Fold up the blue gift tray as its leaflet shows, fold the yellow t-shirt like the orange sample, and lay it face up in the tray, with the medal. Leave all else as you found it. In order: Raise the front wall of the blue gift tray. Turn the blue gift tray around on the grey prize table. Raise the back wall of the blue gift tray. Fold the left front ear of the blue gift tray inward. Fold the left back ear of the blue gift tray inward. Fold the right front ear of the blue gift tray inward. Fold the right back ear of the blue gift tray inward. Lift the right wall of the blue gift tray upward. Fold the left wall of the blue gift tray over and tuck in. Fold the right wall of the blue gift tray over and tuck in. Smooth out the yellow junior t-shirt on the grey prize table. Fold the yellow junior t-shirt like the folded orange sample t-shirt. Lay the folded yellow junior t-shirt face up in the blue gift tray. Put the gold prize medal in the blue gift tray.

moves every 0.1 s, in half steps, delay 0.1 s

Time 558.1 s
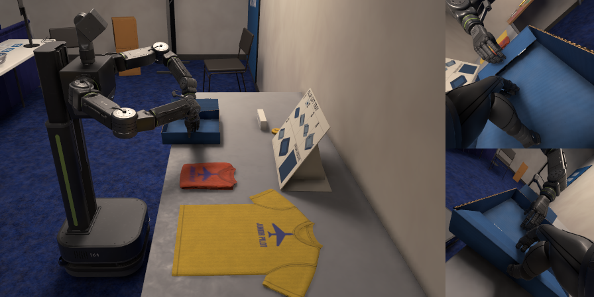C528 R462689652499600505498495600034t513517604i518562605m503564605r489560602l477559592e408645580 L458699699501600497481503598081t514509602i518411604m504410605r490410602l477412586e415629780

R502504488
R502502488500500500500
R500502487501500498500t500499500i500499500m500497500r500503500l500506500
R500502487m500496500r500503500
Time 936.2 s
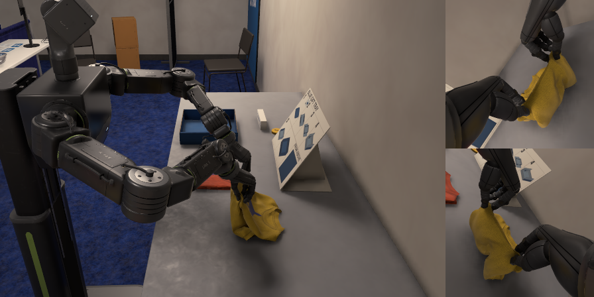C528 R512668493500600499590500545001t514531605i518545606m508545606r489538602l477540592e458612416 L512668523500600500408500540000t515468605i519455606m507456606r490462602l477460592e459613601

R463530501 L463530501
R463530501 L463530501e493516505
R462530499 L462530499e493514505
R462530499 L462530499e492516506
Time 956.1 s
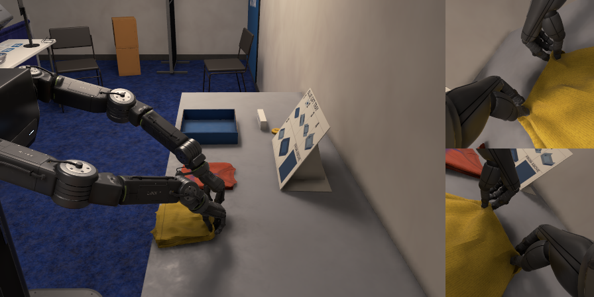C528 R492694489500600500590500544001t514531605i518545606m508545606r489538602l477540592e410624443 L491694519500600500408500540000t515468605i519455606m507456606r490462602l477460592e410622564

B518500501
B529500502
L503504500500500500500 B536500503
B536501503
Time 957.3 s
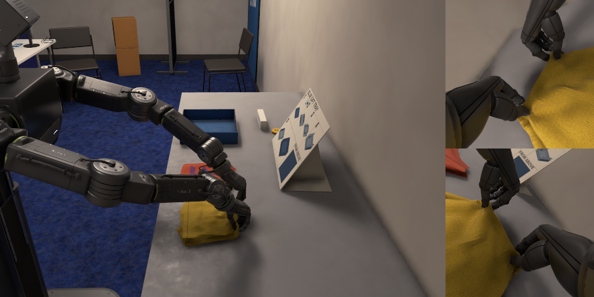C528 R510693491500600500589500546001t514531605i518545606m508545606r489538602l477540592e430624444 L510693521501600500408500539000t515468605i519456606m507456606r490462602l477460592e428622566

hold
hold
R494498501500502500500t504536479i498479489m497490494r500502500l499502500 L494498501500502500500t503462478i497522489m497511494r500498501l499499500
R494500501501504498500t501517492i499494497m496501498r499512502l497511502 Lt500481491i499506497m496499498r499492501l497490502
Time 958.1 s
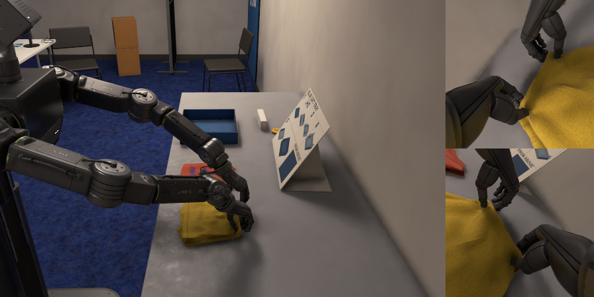C528 R511694491500600500590500544019t513525605i518556606m504558606r488559604l475559594e430624444 L510694521500600500408500540018t513474604i518444606m504442606r488442604l475441593e428622565

Rt500495500i500506500m500504500r501505499l501504499 L497496500t500505500i500495500m500496500r501496499l501495499
R500496500i500502500 L500496500
Rt500501500 L500494500
R500494500 Li500501500
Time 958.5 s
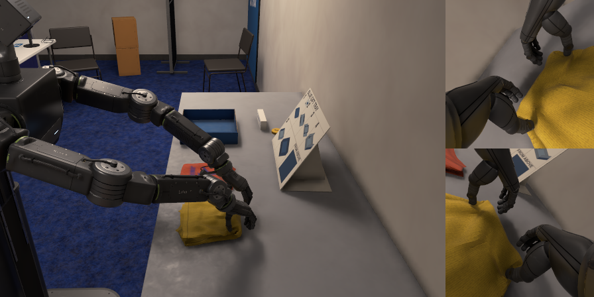C528 R512694491500600500590500544045t513510605i518568605m503568605r490568602l477569592e430624445 L511694521500600500408500540046t513490605i518432605m503432605r489432602l477430592e428622564

R500494500m500499500 L499492502
R499492502 L499492502
R499490502 L499490502
R499484502 L497484500
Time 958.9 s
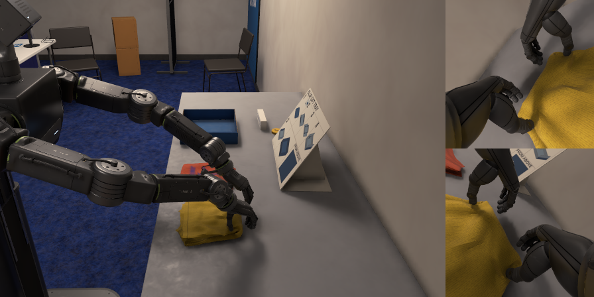C528 R512693491500600500590500544044t513511605i518568605m503568605r490568602l477569592e430624446 L512693521500600500408500540045t513489605i517432605m503432606r489432602l477430592e428622564

R498466499 L497466500
R497452500 L497452500
R497458500 L496458502
hold
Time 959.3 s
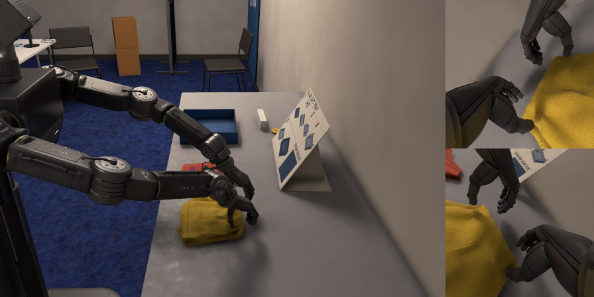C528 R513689491500600500590500544044t513511605i518568605m503567605r490568602l477569592e430621444 L512689521500600500408500540045t513489605i517432605m503432606r489432602l477430592e429620566

hold
R496496499
hold
hold
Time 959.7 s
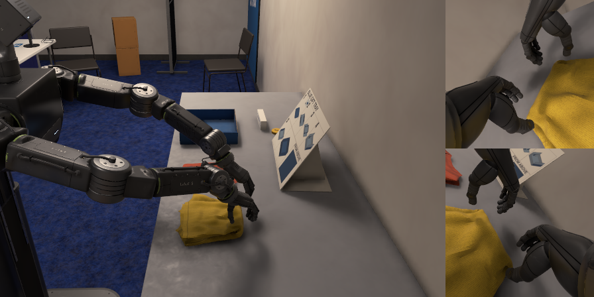C528 R513686491500600500590500544044t513511605i518568605m503567605r490568602l477569592e430620443 L512686521500600500408500540045t513489605i517432605m503432606r489432602l477430592e429618567

hold
hold
L494496501
hold
hold
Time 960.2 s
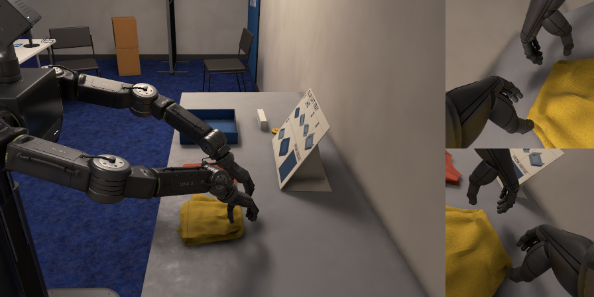C528 R513686491500600500590500544044t513511605i518568605m503567605r490568602l477569592e430620443 L512686521500600500408500540045t513489605i517432605m503432606r489432602l477430592e429618567

L494496501
hold
hold
hold
R483474496500504500500 L495480506
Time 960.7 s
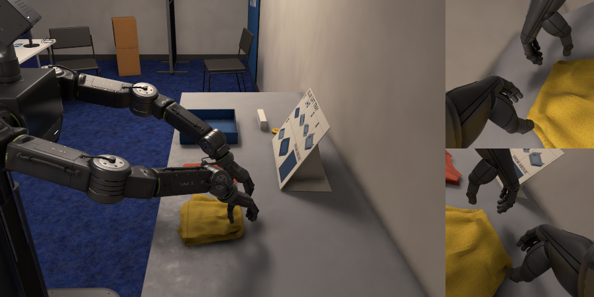C528 R513686491500600500590500544044t513511605i518568605m503567605r490568602l477569592e430620443 L512686521500600500408500540045t513489605i517432605m503432606r489432602l477430592e429617568

R468452492499508502500 L493462512
R449446486497514500500 L492448516500502500500
R436458483498516499500e487462432 L489446519
R426476483500518500500e482472433 L485448518500506500500e497466534
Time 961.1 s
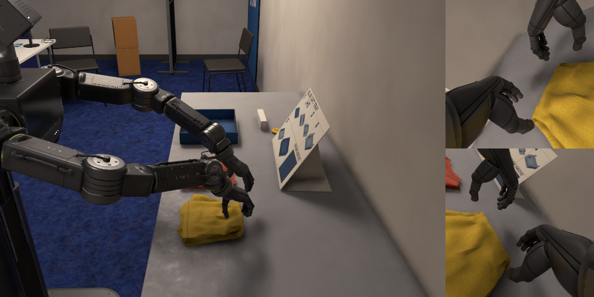C528 R507679490500600499592500539044t513511605i518568605m503567605r490568602l477569592e430616436 L511680523500600500408500540045t513489605i517432605m503432606r489432602l477430592e429614571

R420488480502520501500e479482438 L478450521500510500500
R414496481500522503500 L474452522500512500500
R414498481499522502500 L471454523499514502500
R413500482500520500500 L471454523499514502500
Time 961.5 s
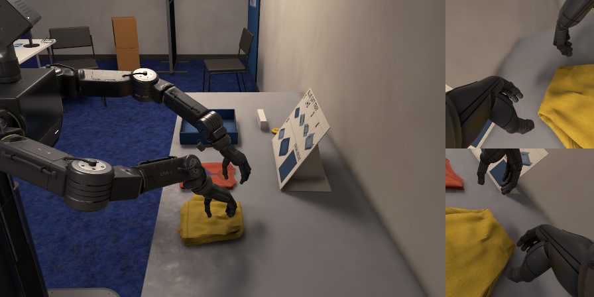C528 R492677486501600500597500526044t513511605i518568605m503567605r490568602l477569592e425612421 L508670527501600500411501546045t513489605i517432605m503432606r489432602l477430592e428607582

R414500481500520500500 L471454523499516502500
R414500481502520501500 L471454523500516500500
R419500482500520503500e478500466 L472458521500514500500
R441500487 L480470515500510500500
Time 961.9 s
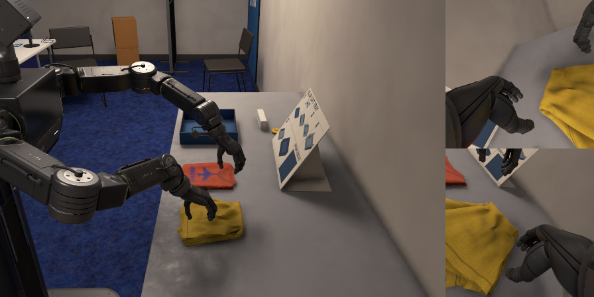C528 R480677483501600500599499516044t513511605i518568605m503567605r490568602l477569592e421613415 L504664531501600500415501553045t513489605i517432605m503432606r489432602l477430592e426604588

R468498494499508502500
hold
hold
hold
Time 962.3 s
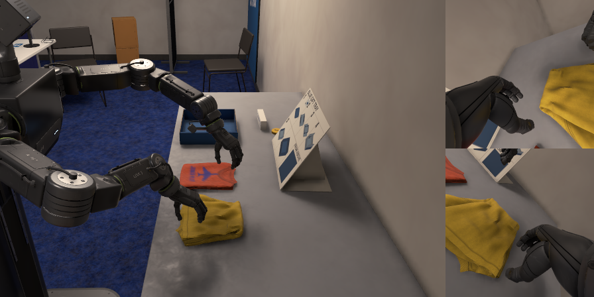C528 R474677481500600500599500511044t513511605i518568605m503567605r490568602l477569592e419612412 L502661532501600500417501556045t513489605i517432605m503432606r489432602l477430592e425602591

hold
hold
R495506503500494500500 L478510495500496500500
R492514506500490500500 L461524491500490500500
R491520508500488500500 L448534488500486500500
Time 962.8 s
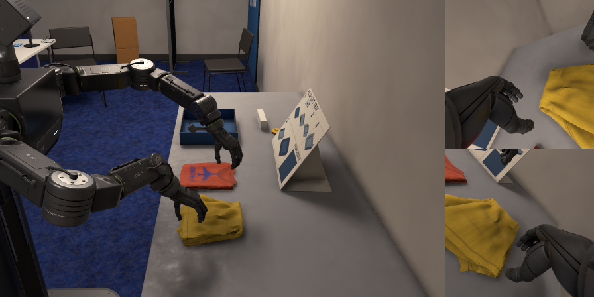C528 R474678482500600500599500512044t513511605i518568605m503567605r490568602l477569592e419613412 L500662532500600500416500555045t513489605i517432605m503432606r489432602l477430592e424602592

R490520509500488500500 L446536487500486500500e495496512
R490520509500488500500e500508503 L445536485499486502500e495502509
R490520509500488500500 L445536485499486502500
R491520508500488500500 L443536487500486500500
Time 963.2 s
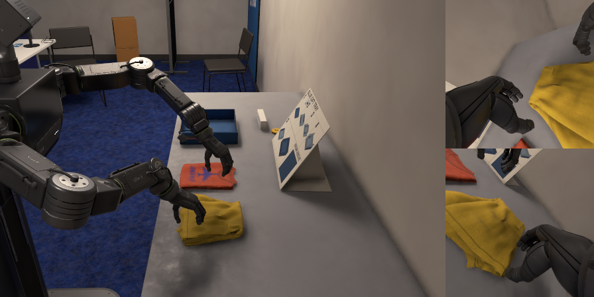C528 R473681483500600500598500519044t513511605i518568605m503567605r490568602l477569592e419614412 L493668529501600500412501548045t513489605i517432605m503432606r489432602l477430592e423602595

R489522507500488500500 L445538488502486501500
R491520508500488500500 L446536487502488501500
R491520508500488500500 L446536487500488500500
R493522505 L445536485500486500500
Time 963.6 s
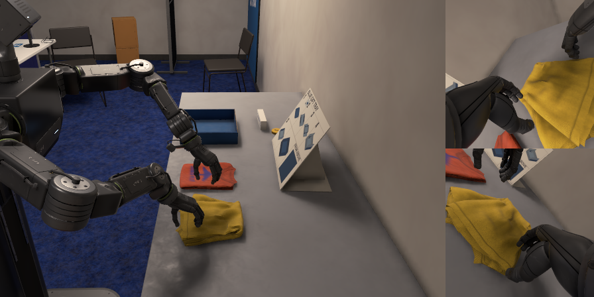C528 R472685484500600499597500526044t513511605i518568605m503567605r490568602l477569592e419616413 L484674527500600500409500541045t513489605i517432605m503432606r489432602l477430592e422605596

R493524502 L446538487500486500500
R494524501500496500500 L449540486499486502500e499526494
R496522502 L453542487499488502500
R496522502 L462548489500490500500
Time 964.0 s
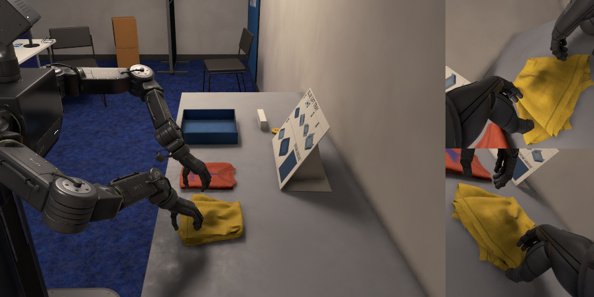C528 R471690485500600499595501530044t513511605i518568605m503567605r490568602l477569592e419618414 L473682524500600500405500532045t513489605i517432605m503432606r489432602l477430592e422611597

R496524502501498498500 L474556491
R496524502501498498500 L482562493500496500500
R496522502 L487560494500496500500
R496514502500498500500 L490542497500496500500
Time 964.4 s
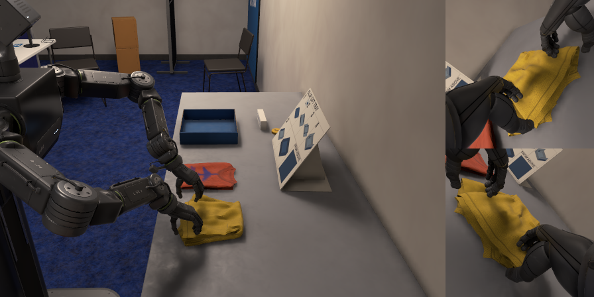C528 R470694485500600500595500531044t513511605i518568605m503567605r490568602l477569592e419621414 L469692523500600500404500528045t513489605i517432605m503432606r489432602l477430592e421619594

hold
hold
L497500500
hold
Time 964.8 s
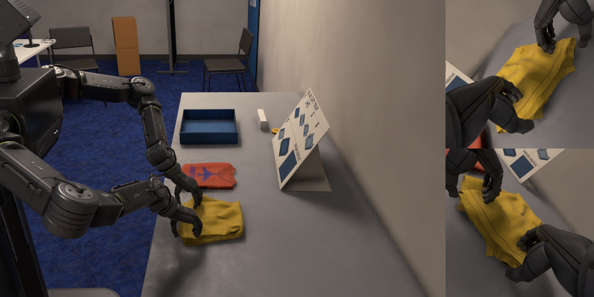C528 R470695485500600500595500532044t513511605i518568605m503567605r490568602l477569592e419621414 L468696522500600500404500527045t513489605i517432605m503432606r489432602l477430592e421621594

hold
hold
R500500500 L500500500
R502500501 L502500501
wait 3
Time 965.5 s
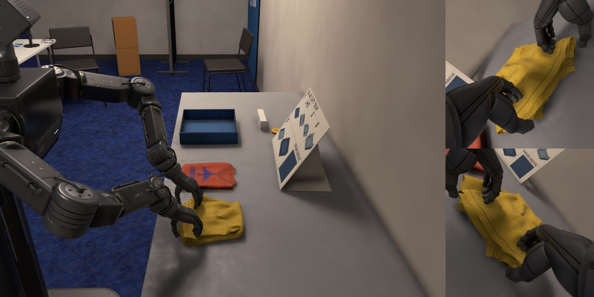C528 R470696486500600500595500532044t513511605i518568605m503567605r490568602l477569592e419621415 L469696522500600500404500527045t513489605i517433605m503432606r489432602l477430592e421621594

R498498499t500503500i500497501m500497500r500497500l500498500 Lt500497500i500503500m500503500r500503500l500502500
Rt500505500i500495501m500495500r500495500l500496500 Lt500495500i500505500m500505500r500505500l500504500
Rt500505500i500495500m500495500r500495500 Li500505500m500505500l500504500
R497498500t500505500i500494500m500495500r500495500l500496500 Lt500495500i500505500m500506500r500505500l500504500
Rt500504500i500494500m500495500r500495500l500496500 Lt500495500i500505500m500506500r500505500l500504500
